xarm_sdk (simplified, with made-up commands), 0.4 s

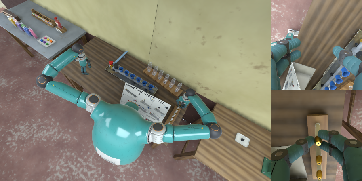R 415 -364 122, 0 0 -100, -18 -98 0, 6, tips 0 -12 146, 12 10 147, -12 11 147. L 298 470 315, 0 0 -100, 97 24 0, 56, tips 0 37 145, 12 -36 147, -12 -36 147. Base. Camera -178 -160 1219, 45 18 -88, 41 -91 3
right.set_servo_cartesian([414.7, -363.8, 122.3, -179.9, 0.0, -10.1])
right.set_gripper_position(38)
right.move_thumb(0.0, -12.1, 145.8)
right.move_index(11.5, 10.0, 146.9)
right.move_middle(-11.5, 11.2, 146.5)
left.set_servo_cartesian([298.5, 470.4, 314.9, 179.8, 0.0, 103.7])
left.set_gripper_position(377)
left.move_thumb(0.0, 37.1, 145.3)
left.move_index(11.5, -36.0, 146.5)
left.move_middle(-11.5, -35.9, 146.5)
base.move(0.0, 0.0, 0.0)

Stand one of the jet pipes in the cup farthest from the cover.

right.set_servo_cartesian([422.1, -340.4, 162.0, -179.9, 0.0, -15.4])
right.set_gripper_position(0)
right.move_thumb(0.0, -9.3, 144.9)
right.move_index(11.5, 7.8, 146.3)
right.move_middle(-11.5, 10.3, 146.6)
left.set_gripper_position(378)
left.move_thumb(0.0, 37.4, 145.4)
left.move_index(11.5, -36.1, 146.5)
left.move_middle(-11.5, -36.0, 146.5)
base.move(0.1, 0.1, 0.0)
